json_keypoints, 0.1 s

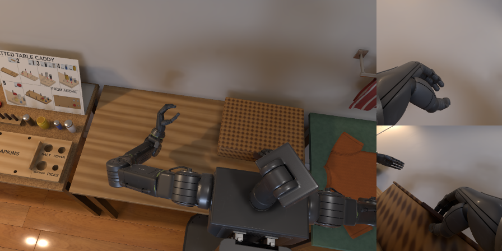R 365 -86 112, 66 53 -53, 42 33 85, 24, tips 12 22 105, 18 58 106, 4 58 106, -10 59 102, -23 60 92. L 475 322 229, 47 -82 33, -67 -58 -47, 23, tips 13 -21 105, 18 -57 105, 3 -57 106, -11 -57 102, -23 -59 92. Base. Camera -187 175 1420, 45 6 -89, 15 -99 1
{"right": {"points": [285.3, -148.7, 175.5, 355.8, -92.8, 93.1, 374.2, -78.3, 130.3], "thumb": [12.0, 21.6, 104.9], "index": [17.6, 58.2, 105.7], "middle": [3.7, 58.2, 105.7], "ring": [-10.1, 58.9, 102.2], "little": [-23.0, 60.4, 91.7]}, "left": {"points": [418.8, 420.4, 188.9, 461.0, 309.9, 218.5, 489.8, 334.7, 238.7], "thumb": [12.8, -21.4, 104.6], "index": [17.5, -57.0, 105.0], "middle": [3.3, -57.1, 105.5], "ring": [-10.5, -57.5, 102.2], "little": [-23.3, -59.3, 91.8]}, "base": [0.0, 0.0, 0.000]}

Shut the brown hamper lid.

{"right": {"points": [285.3, -148.6, 172.9, 355.5, -93.2, 89.7, 374.3, -78.2, 127.8], "thumb": [13.0, 20.5, 104.9], "middle": [3.7, 57.6, 105.3], "ring": [-10.1, 59.7, 102.3], "little": [-23.1, 61.1, 91.7]}, "left": {"points": [418.7, 420.3, 189.0, 460.8, 309.8, 218.7, 489.5, 334.5, 238.8], "thumb": [12.6, -21.3, 104.9], "index": [17.5, -57.1, 105.0], "middle": [3.2, -57.0, 105.5], "ring": [-10.6, -57.7, 102.3], "little": [-23.3, -59.5, 91.8]}}
